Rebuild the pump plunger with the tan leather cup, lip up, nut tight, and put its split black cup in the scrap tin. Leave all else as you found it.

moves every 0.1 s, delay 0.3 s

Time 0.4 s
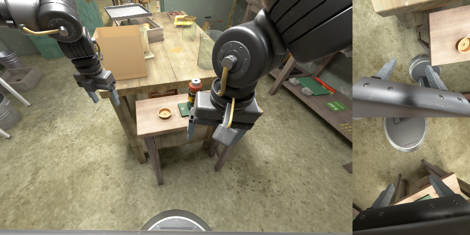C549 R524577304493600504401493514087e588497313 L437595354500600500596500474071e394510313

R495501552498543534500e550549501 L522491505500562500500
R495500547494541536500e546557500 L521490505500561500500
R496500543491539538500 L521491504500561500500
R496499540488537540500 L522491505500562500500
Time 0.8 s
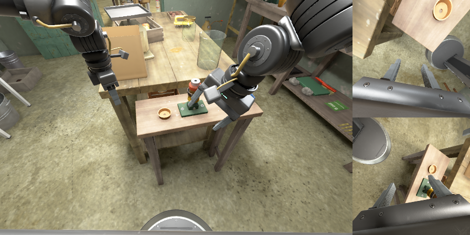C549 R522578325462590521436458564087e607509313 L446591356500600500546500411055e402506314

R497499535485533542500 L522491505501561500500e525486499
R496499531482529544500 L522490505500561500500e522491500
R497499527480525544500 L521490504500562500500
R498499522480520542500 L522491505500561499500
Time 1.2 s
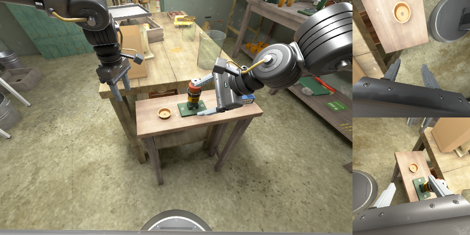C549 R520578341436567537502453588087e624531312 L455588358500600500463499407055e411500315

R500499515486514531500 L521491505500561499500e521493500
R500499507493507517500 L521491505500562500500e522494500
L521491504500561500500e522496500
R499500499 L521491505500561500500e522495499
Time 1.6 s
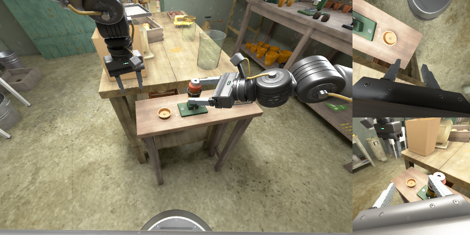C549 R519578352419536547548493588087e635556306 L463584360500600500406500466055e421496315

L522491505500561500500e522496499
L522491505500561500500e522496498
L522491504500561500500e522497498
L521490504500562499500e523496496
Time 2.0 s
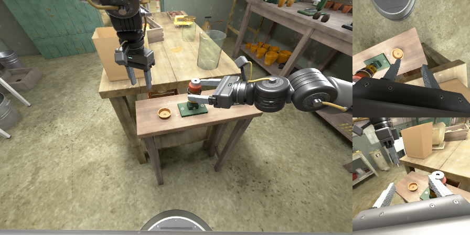C549 R519578353418531549551500586087e637563303 L472580362500600500413500549055e430495315

L521491505500562499500e523498497
L521491505500561500500e524498496
L522491505500562500500e525498497
L522491505500561500500e526496494
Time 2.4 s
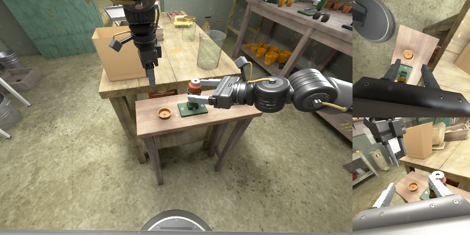C549 R519578353418531549551500586087e637563303 L481576364500600500479500598055e440493314

R500500500 L521491504500558500500e525495491
L518492504500553500500
L513495503500538500500
L506497502500518499500
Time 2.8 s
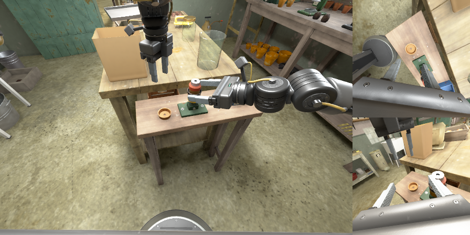C549 R519578352418531548551500586087e637563303 L490573366500600500559501581055e450492312

hold
hold
L499500499500500500500
B501500498
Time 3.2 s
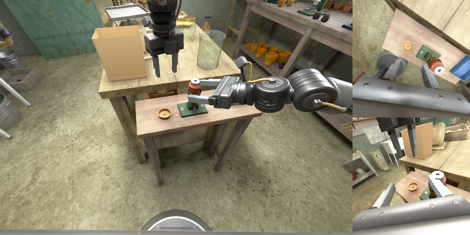C549 R519578353418531548551500586087e637563303 L494571367500600500588500548055e457491310

B504500487
B508500469
R502500501 L502501501 B513499453
B515499446
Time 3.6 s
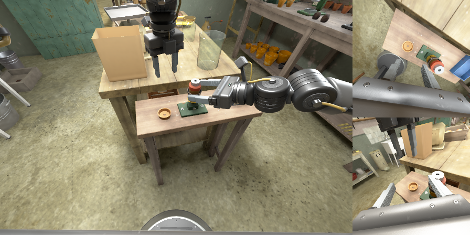C549 R519578353418531548551500586087e637563304 L494571367500600500588500547055e456491309

B514499450
B510500463
B505500483
R496499498 L496499498
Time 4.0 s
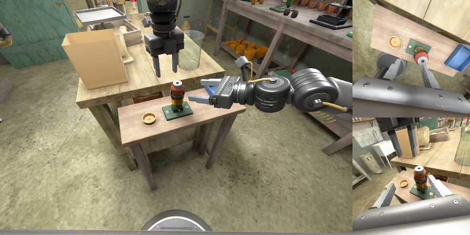C549 R519578353418531548551500586087e635563305 L494571367500600499588500548055e455491308

hold
hold
hold
L501510501
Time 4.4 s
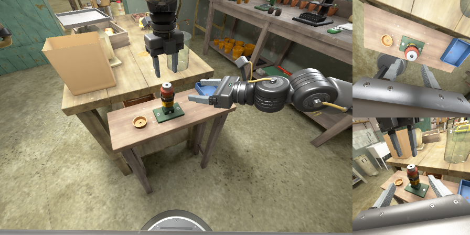C549 R519578353418531548551500586087e637563303 L494571367500600500588500548055e457491310

L500520502
L500530502
L501533503
L501530502
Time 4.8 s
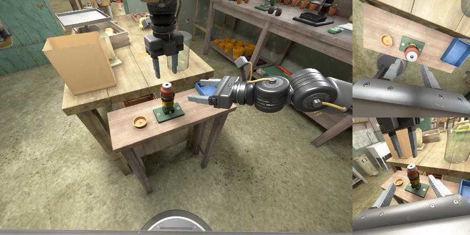C549 R519578353418531548551500586087e637563303 L494574367500600500588500548055e456491310

L500523500500500500460
L500512499500500500460
L500505499500500500460
hold
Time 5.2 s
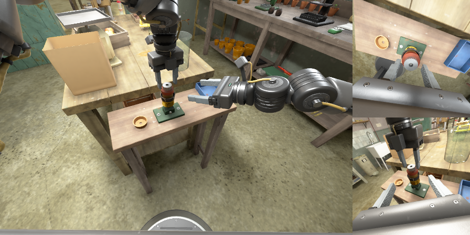C549 R519578353418531548551500586087e637563303 L494586368500600499588500548055e456497315

L500499500500500500460
hold
L500499500501499500500
L500499500500493500500
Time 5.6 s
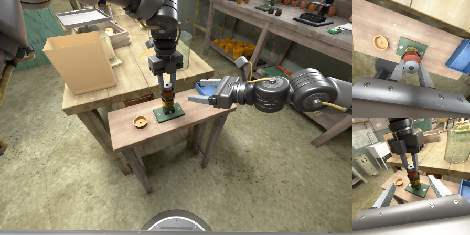C549 R519578353418531548551500586087e637563303 L494588368500600499588500548036e456498316

L500499500500484500500
L501499500500466500500
L500499500500449500500e491515512
L500499500500440500500
L500499500500437500500
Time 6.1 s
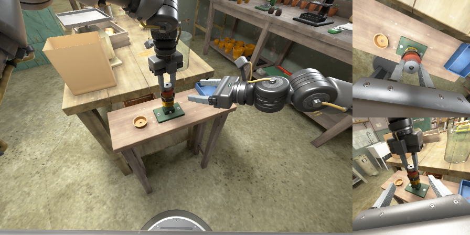C549 R519578353418531548551500586087e637563303 L494588368500600500583500556036e455499316

L500499500500438500500
L500499499500437500500
L500499499500437500500e496509506
L500499499500438500500e498503502
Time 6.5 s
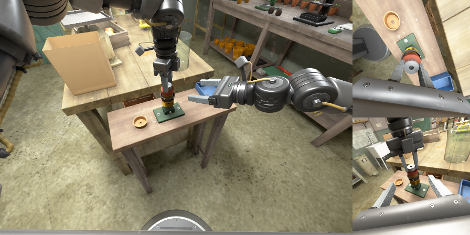C549 R519578353418531548551500586087e637563303 L495588368500600500521500598036e452504320

L500499498500438500500e499501501
L500499498500438500500e499500500
L500499498500438500500e500499499
L500499498500438500500e500499499
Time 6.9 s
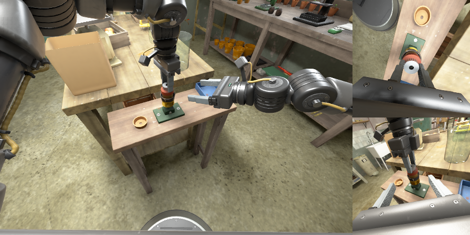C549 R519578352418531548551500586087e637563303 L495588368500600500439500579036e451508323

L501499497500438500500e500499499
L501499497500438500500e500500500
L501499497499437500500e501500500
L502499497499437500500e501499500
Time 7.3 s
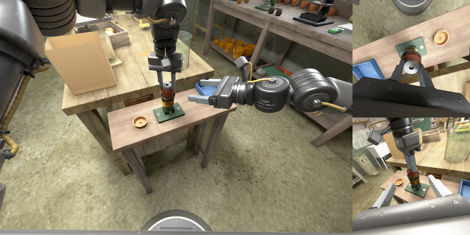C549 R519578353418531548551500586087e637563303 L494588368500600500400500504036e451508323

L502499498499438500500e501499499
L502500498499438500500e501500499
L502500498500437500500e501501500
L502500498500438500500e501500500
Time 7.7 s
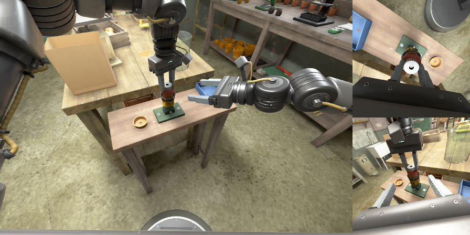C549 R519578353418531548551500586087e637563303 L494588368500600500432500427036e451508323

L502500499499438500500e502499499
L502500499500437500500e502498499
L502500499500438500500e501500500
L502500500499438500500e500501500
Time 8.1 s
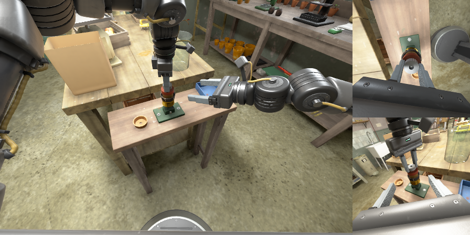C549 R519577353418531548551500586087e637563303 L494587368500600500512500401036e451508323

L502500500500438500500
L502500500500442500500e501503502
L502500500500461500500
hold
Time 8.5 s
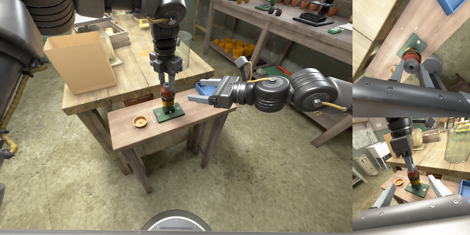C549 R519578353418531548551500586087e637563303 L494588368500600500583500445036e451508323

hold
hold
L501500500500500500510
hold
